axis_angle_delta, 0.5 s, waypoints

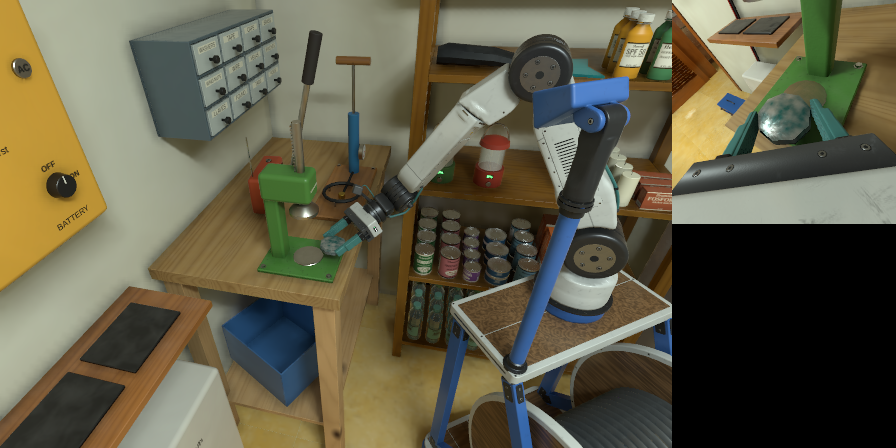R 550 504 960, -6 89 -44, 100 4 -4, 71. Camera -244 787 1617, 77 -28 -58, -36 -93 -3

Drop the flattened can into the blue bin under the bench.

position: -4.0 -9.3 -3.9; rotation: 0.10 0.91 0.39 5.0; gripper: 6.9
